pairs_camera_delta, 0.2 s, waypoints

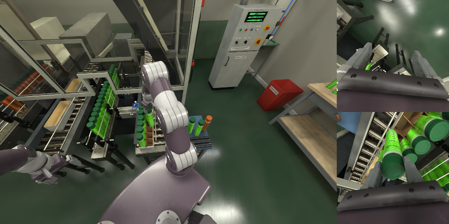R -150 -18 860, -12 52 84, -64 61 -47, 51. L -483 285 536, 0 62 79, -71 56 -44, 94. Base. Head -45 52. Camera 1040, 0 -61 -79

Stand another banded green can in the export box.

R: position x=-19 y=+2 z=-1 rotation rx=+0.0 ry=-0.1 rz=+0.0 grip=-10 | L: position x=+0 y=+1 z=+0 rotation rx=+0.1 ry=+0.0 rz=+0.0 | base forward=+0 left=+0 turn_left=+0.0
